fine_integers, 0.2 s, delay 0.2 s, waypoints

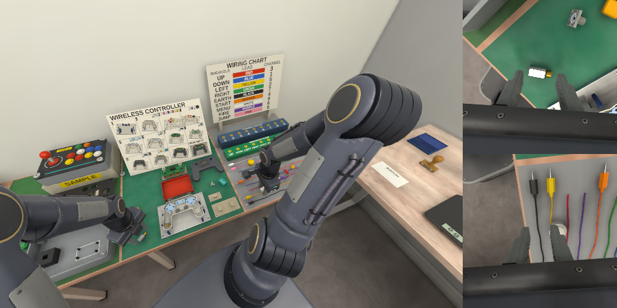R 256 -378 882, 0 0 -100, 97 -25 0, 28. L 407 106 840, 0 0 -100, 55 -84 0, 45. Base. Camera 35 -48 1528, 53 -40 -75, -60 -80 0
25572,-37833,88218,-24851,-19211,-73,2751,40656,10598,84005,30102,8976,32,4508,0,0,0

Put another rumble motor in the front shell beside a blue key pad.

25507,-37846,88210,-24731,-19297,-47,2751,40603,10534,82450,30572,7257,20,4508,64,-37,-2
